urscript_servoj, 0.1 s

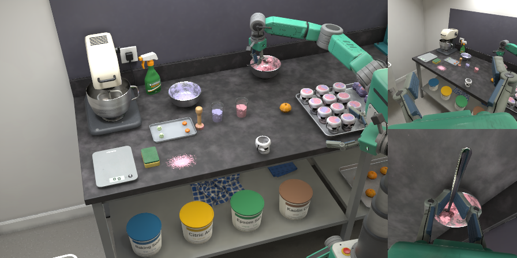R joints 143 92 48 74 82 101 -49, 343 -793 144, -6 -5 -100, 51 -86 1, 8. L joints 146 70 67 140 66 18 79, 395 144 466, 59 -80 -7, -74 -58 35, 116. Torso joints 363. Base. Camera 978 1113 1322, -12 -77 -63, -98 19 -4
servoj([2.4878, 1.6000, 0.8305, 1.2985, 1.4368, 1.7706, -0.8483]) # right
rq_move(237) # right
servoj([2.5432, 1.2187, 1.1637, 2.4499, 1.1480, 0.3059, 1.3778]) # left
rq_move(0) # left
set_torso([0.363])
set_base([0.000, 0.000, 0.0000])

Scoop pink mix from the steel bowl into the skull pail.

servoj([2.4891, 1.5962, 0.8271, 1.4380, 1.4884, 1.7805, -0.7265]) # right
rq_move(254) # right
set_base([0.000, 0.000, -0.0001])
